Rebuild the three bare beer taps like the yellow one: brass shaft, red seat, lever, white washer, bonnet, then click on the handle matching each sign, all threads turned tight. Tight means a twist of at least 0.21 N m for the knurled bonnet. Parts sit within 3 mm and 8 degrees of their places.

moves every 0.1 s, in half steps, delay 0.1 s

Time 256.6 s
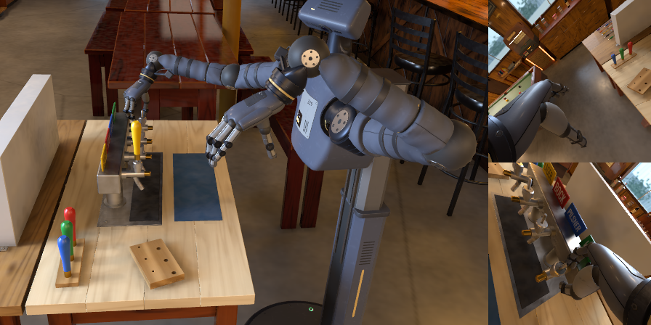C528 R416695703501600500432500427036t515521624i524572625m507571625r490540566l479539559e506652706 L508611469500600500598500520096t515512623i521394624m504394625r487393622l472396602e604598463

R563496490
R519500536 L498500500
R464502569
R430504558
R427506531m497487498
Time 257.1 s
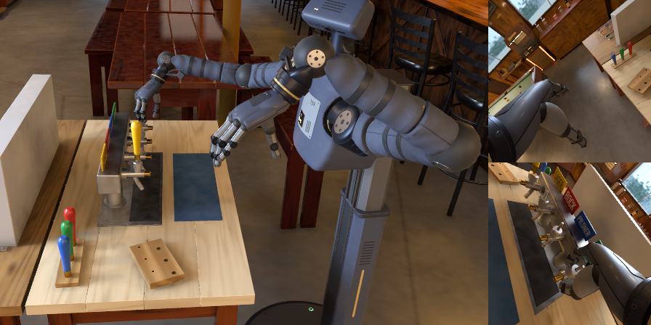C528 R423694703500600499433499426043t515521624i524574626m510584627r490540566l479539559e514653712 L510610468500600500598500520096t515512623i521394624m504394625r487393622l472396602e604598463

R463504489i498491499m499494499 L495498508
R514498453m499499500
R548496440i500499500e566520546
R564494460m500501500
R559498493 L502500498
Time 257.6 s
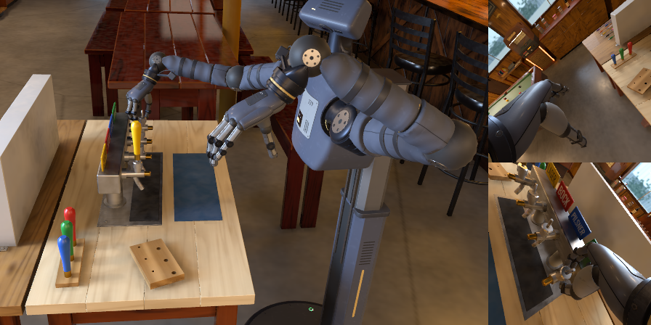C528 R419695700500600500432500427036t515521624i524572625m506572625r490540566l479539559e510653709 L509610468500600500598500520096t515512623i521394624m504394625r487393622l472396602e604598463

R512500539
R461502571
R431504556
R429506528m497487498
R467504487i497491499
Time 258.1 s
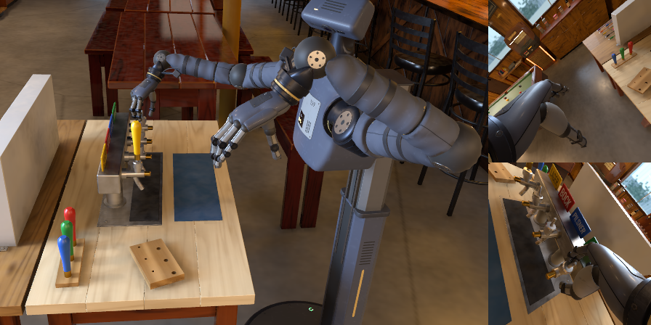C528 R419694706500600499432499426042t515521624i526580626m507576626r490540566l479539559e508652708 L510611467500600500598500520096t515512623i521394624m504394625r487393622l472396602e604598463

R519498451m500499500 L501498506
R552496440i500499500
R566494462i500501500m500501500
R555498497m500501500 L502500496
R506500545
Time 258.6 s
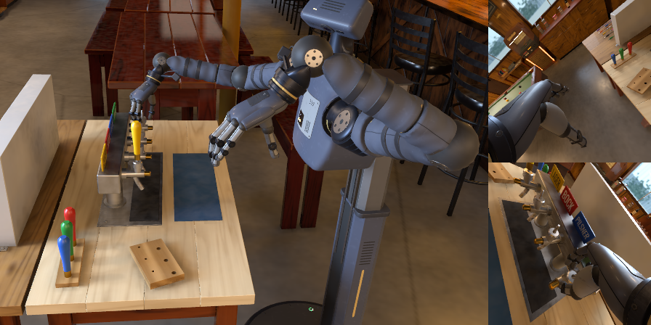C528 R423694698500600500432500427036t515521624i524572625m506572625r490540566l479539559e515654712 L509610468500600500598500520096t515512623i521394624m504394625r487393622l472396602e604598463

R457502570
R429504556
R429504526m497487498 L493500505
R469504485i497492499
R521500452m500499500 L499496508
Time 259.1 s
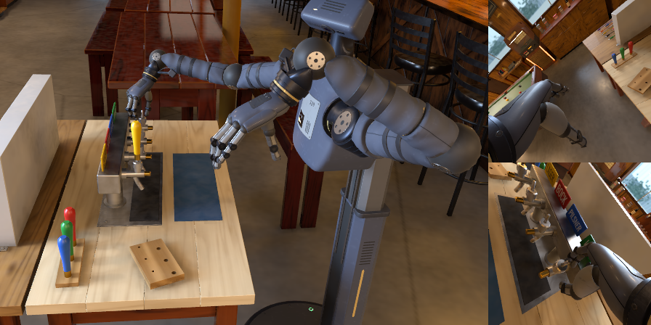C528 R415694707500600499432500427038t515521624i524575625m506573625r490540566l479539559e504651704 L509611467500600500598500520096t515512623i521394624m504394625r487393622l472396602e604598463

R553496443i500499500e570520551 L506498499
R567494466
R554498501 L504502496
R500500546
R451502570
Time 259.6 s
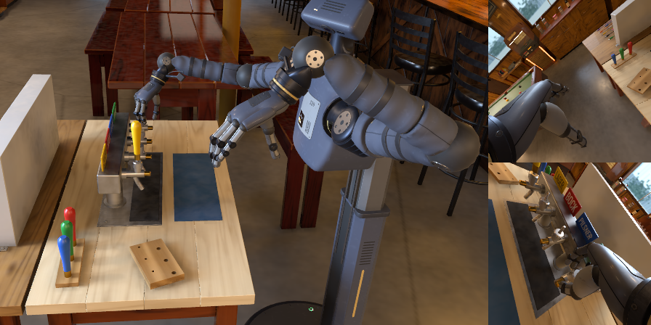C528 R426694699500600500432500427036t515521624i523572625m506572625r490540566l479539559e518653715 L510611468500600500598500520096t515512623i521394624m504394625r487393622l472396602e604598463

R425504553
R432504524m497487498 L491498505
R479508484i497492499m499496499
R528504460i500498500 L501496506
R537500465m500501500 L508498499
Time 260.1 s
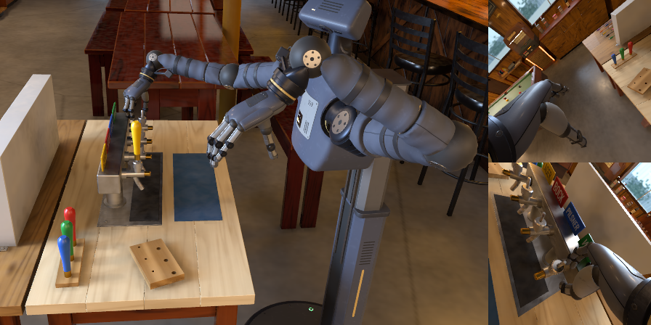C528 R414695705501600499432500427036t515521624i523572625m506571625r490540566l479539559e504651705 L508611468500600500598500520096t515512623i521394624m504394625r487393622l472396602e604598463

Ri500501500m500501500
R497498492i500501500 L500502496
hold
hold
R504500504 L500498502
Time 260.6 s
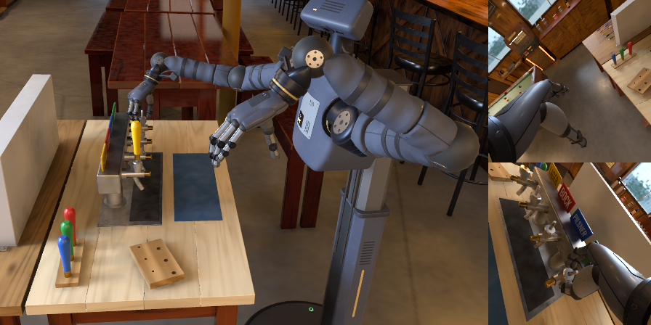C528 R419695700500600500432500427036t515521624i524572625m506572625r490540566l479539559e510654709 L509611468500600500598500520096t515512623i521394624m504394625r487393622l472396602e604598463

hold
Rt500504500i500495500m500495500 L502500500
hold
Ri500495500
Rt499503500i500495500m500495500
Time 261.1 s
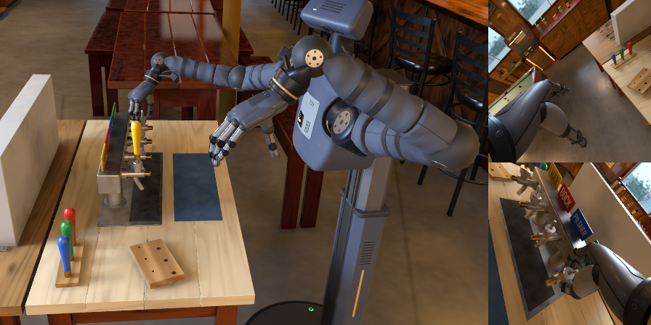C528 R419695701500600500432500427030t516523624i524569625m506569625r490540566l479539559e510654709 L509611468500600500598500520096t515512623i521394624m504394625r487393622l472396602e604598463

Ri500495500
Rt500503500i500495500m500495500
Rt500498501i500497500m500501500
Rt501510498i499495499m500494498r500500499l500500499
Rt502523493i498490496m500489495r500500497l500500497
Rt502525492i498490496m500488495l501500497
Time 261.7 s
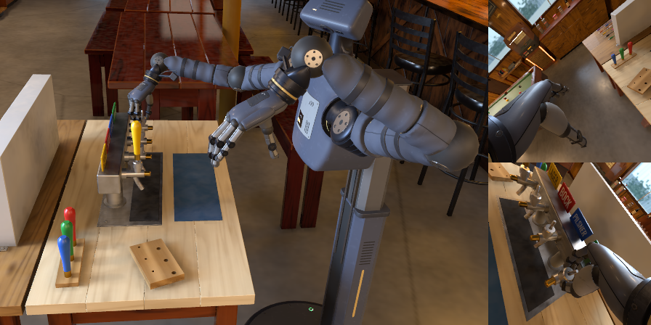C528 R419695701500600500432500427024t515525624i524563626m506566626r490540566l479539559e510654709 L509611468500600500598500520096t515512623i521394624m504394625r487393622l472396602e604598463

R500500500500510500500t502521493r500500497
R500500500500528500500t502522493i499489496m499488495r500500497l501501498
R500498500500542500500i499489497l500500498
R500498500500548500500t503524492m499487495r500500497l500500498
R498500502500548500500t506527491i497488496m500485494r500500497l500500498
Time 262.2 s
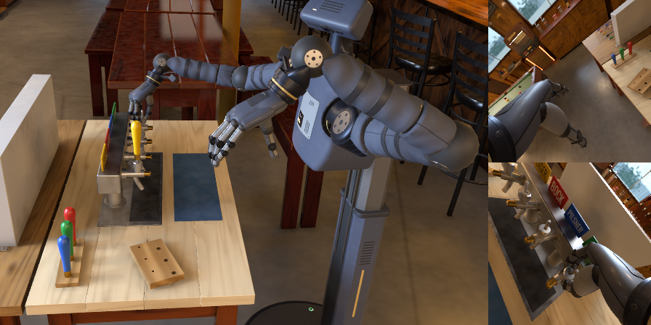C528 R419695701500600500420500440021t513527624i524562625m506565625r490540561l479540555e514654711 L509611468500600500598500520096t515512623i521394624m504394625r487393622l472396602e604598463

R498500502500548500500t508530489i497487495m500484493l500501498e526486520
R498498502500538502500t511531488i497486495m499483493r500501498l500501498
R498498504500520502500i497487495m498482492l500501498
Rt515532488r499501499
hold
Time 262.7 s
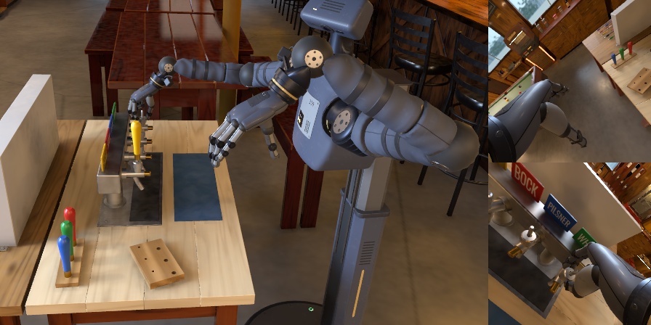C528 R419696700500600499405500469019t507528623i524560625m506565625r491540558l479541552e520652716 L509611468500600500598500520096t515512623i521394624m504394625r487393622l472396602e604598463

Rt516532487r499501499l500501499
R497498506500510500500
R497498506500522500500t517532487r500501499
R498498504502524500500
hold
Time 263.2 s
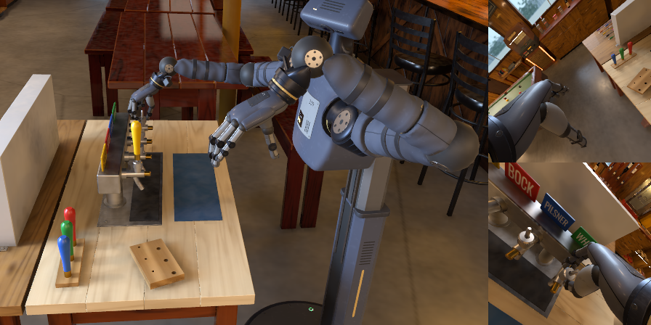C528 R419695700500600499403500476020t509528623i524560625m505565625r490541557l478542551e521652716 L509611468500600500598500520096t515512623i521394624m504394625r487393622l472396602e604598463

R498498504500506500500t518532487i497486495r500502499
hold
hold
Rt509517496i498493498m500491497r500499500
Rt499500500i499500500m500499500
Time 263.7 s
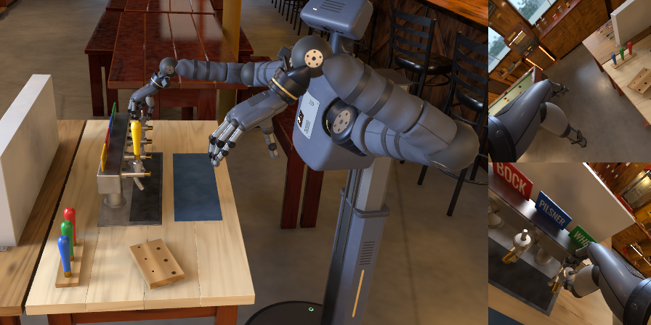C528 R419695700500600500402500481020t510528624i525561625m505565625r490543556l478542551e521652717 L509611468500600500598500520096t515512623i521394624m504394625r487393622l472396602e604598463

Rt498499500i500501500m500501500
Rt498498500i500503500m500503500
Rt500498499i500504499m500504499
Rt502494500i500509500m500508500r500499502l500499501
Rt504492500i500514500m500508500r500499504l501498505
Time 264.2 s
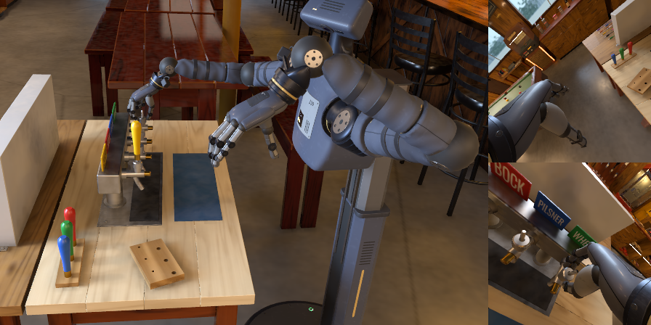C528 R419695701500600500402499482027t509524624i525564625m505568626r490542556l478542551e521652717 L509611468500600500598500520096t515512623i521394624m504394625r487393622l472396602e604598463

Rt504494500i499511500m501506500l500499504
Rt503497500i499505500r500499506l501498504
Rt502500500l500499504
Rr500499504l501499504
hold
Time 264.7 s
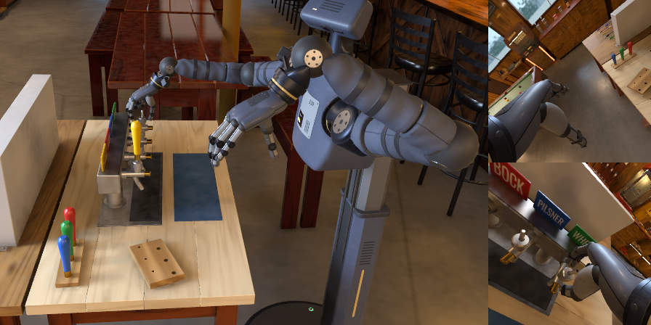C528 R419695701500600500402500482044t514517624i524576625m506576625r490540563l479539556e521652717 L509611468500600500598500520096t515512623i521394624m504394625r487393622l472396602e604598463

Rr500500502
Rt501500500r500500502l500500501
hold
R502486500t501498500i500501500m500501500
R502462500
R509434493m500501500
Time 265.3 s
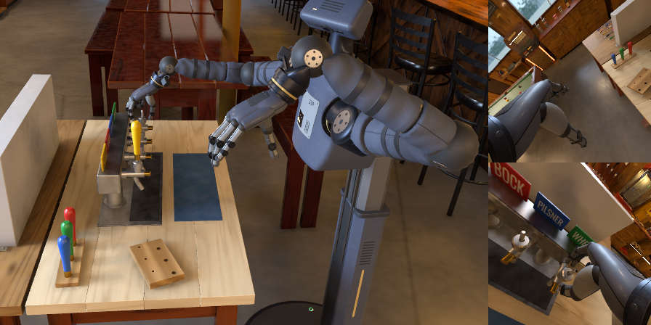C528 R419693701500600500402500482045t515517624i524577625m506577625r490540566l479539559e521651717 L509611468500600500598500520096t515512623i521394624m504394625r487393622l472396602e604598463

R522418478500496500500i500501500
R540414461500494498500
R555420447500490498500
R562426439500488500500
R564430436500488500500
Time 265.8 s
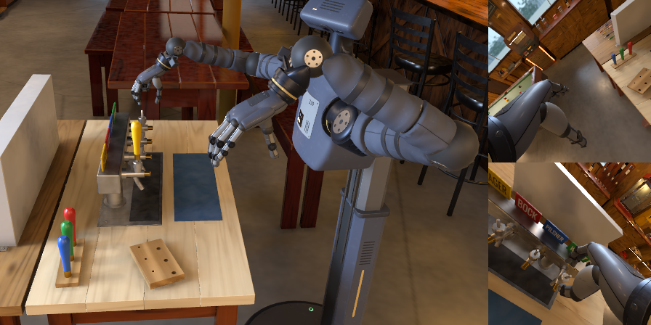C528 R428673692500600500403500477047t515516624i524578625m506577625r490540566l479539559e524643721 L509611468500600500598500520096t515512623i521394624m504394625r487393622l472396602e604598463

R563434431500488498500
R561442423498488498500
R558456415498488500500
R557468407498488500500
R551482400500488498500
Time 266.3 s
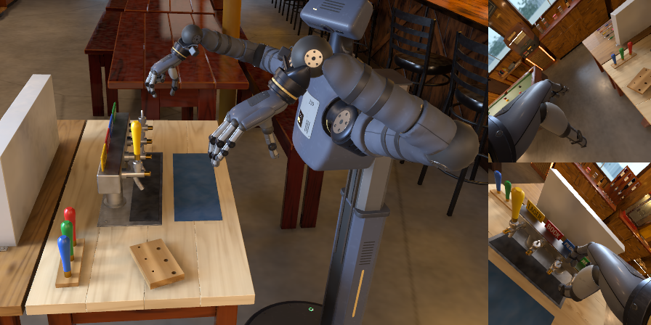C528 R444658672500600500406500466047t515516624i524578625m506577625r490540566l479539559e529636724 L509611468500600500598500520096t515512623i521394624m504394625r487393622l472396602e604598463

R546494396500486498500
R540506393498486500500
R536516393498488500500
R534522393500488500500
R532524394500488500500
